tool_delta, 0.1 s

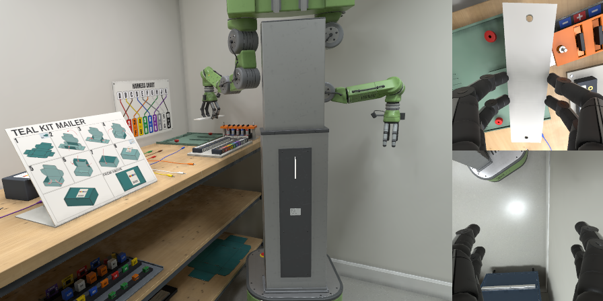R 760 333 1509, 0 100 0, 51 0 86, 126, tips 18 -74 147, 18 74 147, -18 74 147, -18 -74 147. L -107 227 1995, 0 100 0, 72 0 -70, 50, tips 18 33 146, 18 -33 146, -18 -33 146, -18 33 146. Base. Camera 370, -1 22 98, 100 5 0

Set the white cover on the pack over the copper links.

R500500500 L526510482499501530485t500484497i500524494m500523494r500477494 B500500500
